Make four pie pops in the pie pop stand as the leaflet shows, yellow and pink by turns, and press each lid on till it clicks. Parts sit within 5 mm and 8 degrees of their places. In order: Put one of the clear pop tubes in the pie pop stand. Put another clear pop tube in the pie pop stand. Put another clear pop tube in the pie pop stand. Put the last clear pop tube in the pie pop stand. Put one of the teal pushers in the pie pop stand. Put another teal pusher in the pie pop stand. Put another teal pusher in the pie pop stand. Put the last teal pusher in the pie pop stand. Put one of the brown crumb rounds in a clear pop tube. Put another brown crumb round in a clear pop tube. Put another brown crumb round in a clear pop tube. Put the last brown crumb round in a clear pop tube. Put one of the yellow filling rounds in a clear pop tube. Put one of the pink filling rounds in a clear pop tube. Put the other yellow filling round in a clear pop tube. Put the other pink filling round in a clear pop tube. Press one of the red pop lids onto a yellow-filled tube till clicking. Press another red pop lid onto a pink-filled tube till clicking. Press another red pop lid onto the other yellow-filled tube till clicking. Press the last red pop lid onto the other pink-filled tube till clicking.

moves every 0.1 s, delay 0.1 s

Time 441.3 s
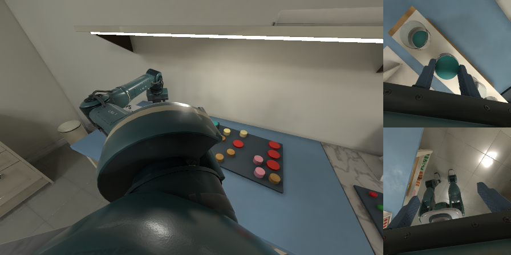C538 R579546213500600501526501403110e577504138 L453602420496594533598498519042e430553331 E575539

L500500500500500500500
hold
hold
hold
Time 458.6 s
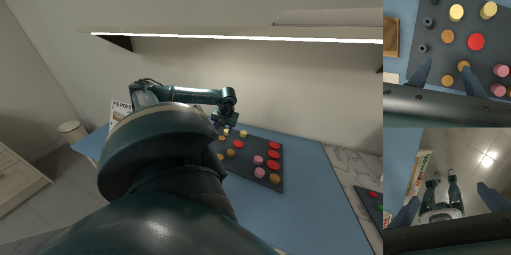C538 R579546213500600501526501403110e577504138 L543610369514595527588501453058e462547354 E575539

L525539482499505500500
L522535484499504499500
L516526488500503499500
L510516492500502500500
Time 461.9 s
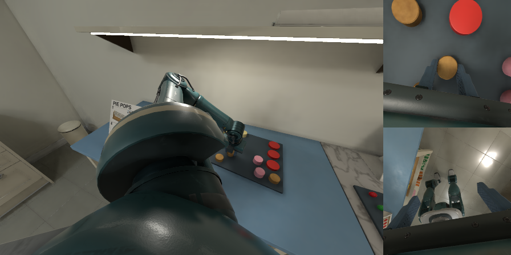C538 R579546213500600501526501403110e577504138 L553636362516595526585500447035e480545359 E575539

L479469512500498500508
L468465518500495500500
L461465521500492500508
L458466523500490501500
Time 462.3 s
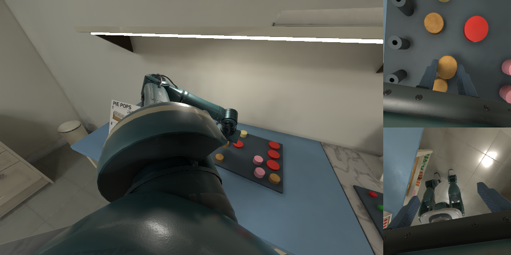C538 R579546213500600501526501403110e577504138 L542622368515595526588499452035e462546354 E575539

L457467524500489501508
L457467524500488501500
L457467523500488501500
L457468523501489501500
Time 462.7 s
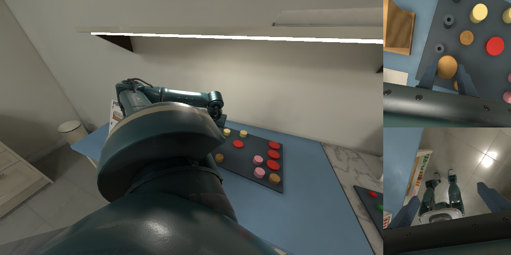C538 R579546213500600501526501403110e577504138 L524608378510596528594500466035e445548345 E575539

L457468524501489500500e475504480
L457469524500488500500e479505482
L455472524500488501500e483504484
L454477525500488501500e486501486
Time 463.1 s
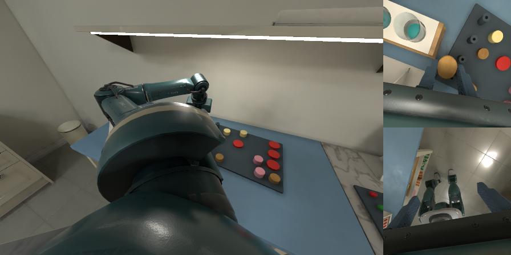C538 R579546213500600501526501403110e577504138 L504594389505595529599500484034e436549337 E575539

L452486526500487500500e487502486
L450494527500486500500e488501487
L449499528501486501500e490499489
L448501528501487501500e492499491
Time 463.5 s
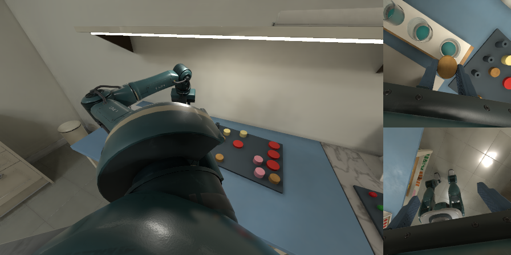C538 R579546213500600501526501403110e577504138 L486592399500596529600500501034e431549332 E575539

L448502527501487501500e495501494
L449503527500487500500e497501496
L449503527500487500500e500500500
L449504527501486500500e502499503
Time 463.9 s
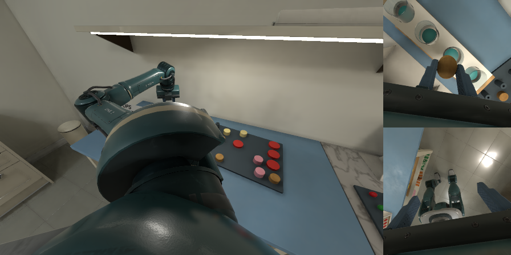C538 R579546213500600501526501403110e577504138 L464593411495596528598500520034e429550330 E575539

L449505527501486501500e505498507
L450506528501487501500e508498510
L453506526500488501500e511498512
L457505524500489500500e514499515
